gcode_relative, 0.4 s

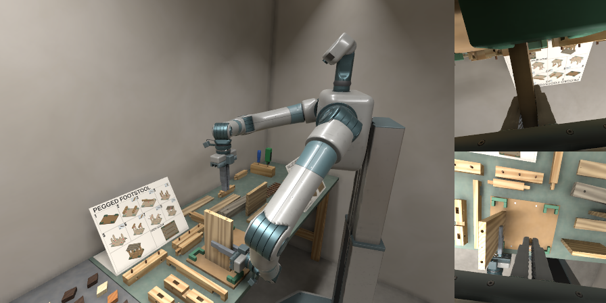R 493 134 315, -6 -2 -100, -36 -93 3, 6. L 496 260 116, 94 -35 2, 35 94 0, 18. Base. Camera 192 1148 823, 27 -91 -31, -96 -28 1

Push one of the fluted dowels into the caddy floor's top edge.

T1 G91 G1 X21.2 Y79.4 Z12.6 A0.1 B-1.7 C0.5 S0.0
T2 G91 G1 X0.0 Y0.0 Z0.0 A0.0 B0.0 C0.0 S0.2
